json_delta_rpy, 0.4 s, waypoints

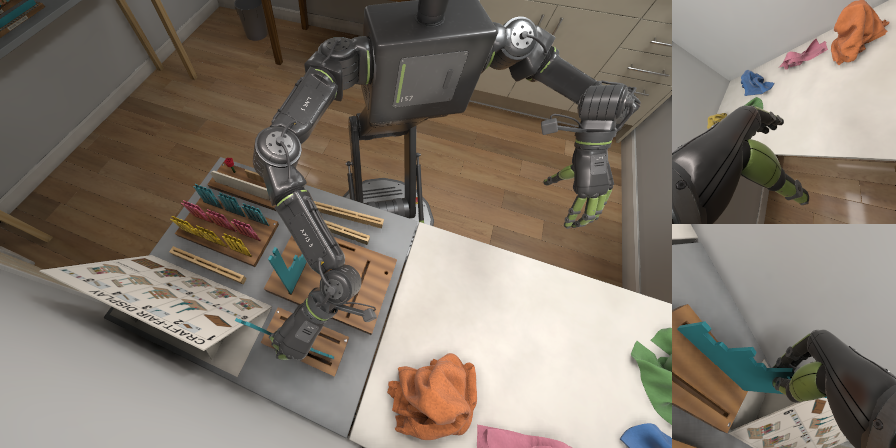R 642 -427 136, -20 -54 -82, 90 -42 6, 2, tips 15 37 125, 24 54 126, 7 55 126, -10 41 59, -21 41 53. L 435 250 235, 0 0 -100, -100 0 0, 96, tips 15 12 123, 21 -106 124, 4 -106 125, -13 -107 122, -28 -104 102. Base. Camera 755 -299 876, -47 3 -88, 13 99 -3

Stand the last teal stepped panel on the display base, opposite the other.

{"right": {"position": {"x": -16.2, "y": 26.9, "z": 21.1}, "rotation": {"roll": 0.7, "pitch": 0.1, "yaw": 16.7}, "grip": 0.01, "thumb": {"thumb_x": 0.7, "thumb_y": 9.1, "thumb_z": -2.7}, "index": {"index_x": -1.3, "index_y": -4.3, "index_z": -2.0}, "middle": {"middle_x": -0.7, "middle_y": -4.1, "middle_z": -2.5}, "ring": {"ring_x": -0.1, "ring_y": 0.2, "ring_z": -0.2}, "little": {"little_x": 0.4, "little_y": -0.8, "little_z": 0.5}}, "left": {"position": {"x": -0.8, "y": -0.2, "z": 0.5}, "rotation": {"roll": 0.0, "pitch": -0.1, "yaw": 0.0}}, "base": {"forward": 0.0, "left": 0.1, "turn_left": 0.0}}
